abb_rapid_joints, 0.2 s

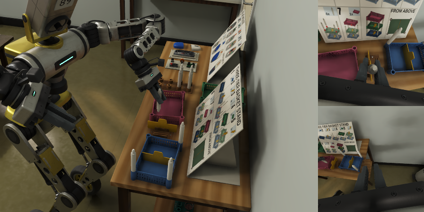R joints 4 115 20 93 -44 64 -23, 456 -367 406, 64 43 -64, 56 -83 0, 15. L joints 97 48 -93 130 -124 84 84, 451 148 155, 62 0 -78, -1 -100 -1, 16. Torso joints 326. Base. Camera 909 -804 920, -35 72 -60, 88 47 4
T_ROB_R: MoveAbsJ [4.1,114.6,19.8,92.7,-43.5,64.4,-23.3], vmax, fine, tool0;
T_ROB_R: g_MoveTo 14.8;
T_ROB_L: MoveAbsJ [96.8,48.0,-93.2,130.5,-123.8,84.0,84.3], vmax, fine, tool0;
T_ROB_L: g_MoveTo 15.8;
Set_torso [325.6];
Set_base [0.0,0.0,0.0];

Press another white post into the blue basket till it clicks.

T_ROB_L: MoveAbsJ [94.5,38.0,-93.0,125.5,-125.9,84.4,86.3], vmax, fine, tool0;
T_ROB_L: g_MoveTo 0.0;
